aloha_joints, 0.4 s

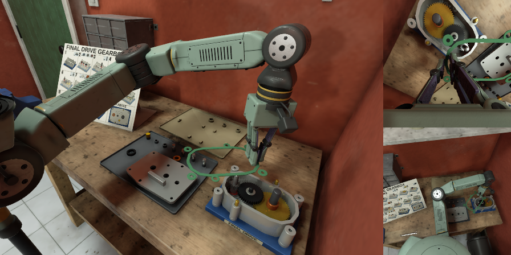R joints -34 105 76 92 73 103 49, 723 -129 131, -1 -1 -100, -93 36 1, 11. Torso joints 614. Base. Camera 410 -372 432, 40 74 -54, 89 -46 4
[-0.591, 1.834, 1.320, 1.609, 1.280, 1.800, 0.848, 0.09, 0.614, 0.000, 0.000, 0.000]

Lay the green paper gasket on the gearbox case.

[-0.363, 1.832, 1.329, 1.459, 1.321, 1.821, 1.266, 0.00, 0.614, 0.000, 0.000, 0.000]
